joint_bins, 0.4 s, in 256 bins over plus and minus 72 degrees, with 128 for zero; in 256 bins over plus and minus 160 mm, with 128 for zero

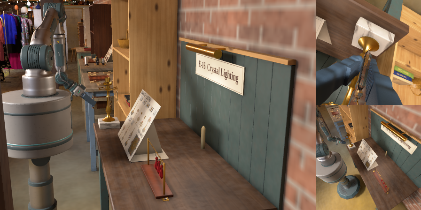R joints -63 53 123 79 -46 -13, 397 332 150, 71 -16 -69, 12 99 -10, 13. Torso joints 414. Base. Camera -263 -1781 681, 45 86 -24, 89 -46 0

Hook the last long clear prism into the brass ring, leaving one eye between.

127 123 121 139 128 125 24 128 128 128 128
